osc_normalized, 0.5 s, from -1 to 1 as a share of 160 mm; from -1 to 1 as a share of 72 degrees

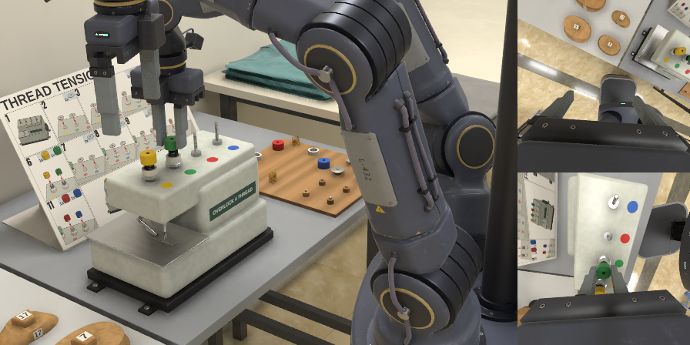R 515 -95 242, 1 1 -100, -99 11 0, 26. L 425 223 430, 0 0 -100, 0 -100 0, 110. Base. Camera -12 1118 808, 27 -86 -43, -96 -28 -3

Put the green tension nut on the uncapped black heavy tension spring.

[0.003, -0.002, -0.007, -0.001, -0.001, -0.771, 0.71, 0.000, 0.000, 0.000, 0.000, 0.000, 0.000, -1.00, 0.000, 0.000, 0.000]
